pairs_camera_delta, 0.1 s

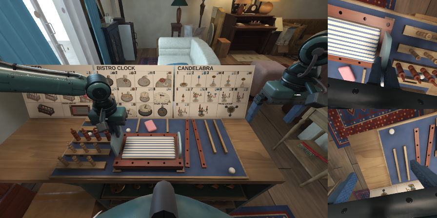R 331 29 409, 1 75 66, -100 -1 2, 110. L -186 96 502, 0 75 66, -100 -1 0, 7. Base. Head 0 41. Camera 557, 0 -75 -66

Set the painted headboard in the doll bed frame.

L: position x=+0 y=+4 z=+3 rotation rx=+0.1 ry=+0.0 rz=+0.0 grip=-7 | base forward=+0 left=+0 turn_left=+0.0 | head pan=-0.1 tilt=-0.1
